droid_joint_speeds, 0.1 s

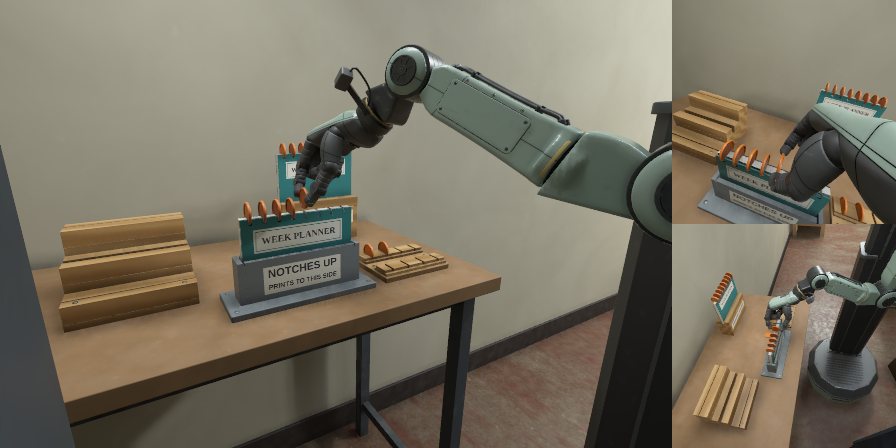R joints 71 -3 122 6 -69 27, 302 -463 994, 43 -11 -90, -1 -99 12, 19, tips 19 29 148, 20 80 150, 8 54 75, -13 51 67. Torso joints 740. Base. Camera 556 127 1112, -45 -85 -27, -88 47 -1

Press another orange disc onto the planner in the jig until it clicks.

[0.01, 0.00, 0.00, 0.01, 0.00, -0.01, 0.97, 0.000, 0.000, 0.000, 0.000, 0.000, 0.000, 0.000, 0.000, 0.000, 0.000, 0.000, 0.000, 0.000, 0.000, 0.000, 0.00]
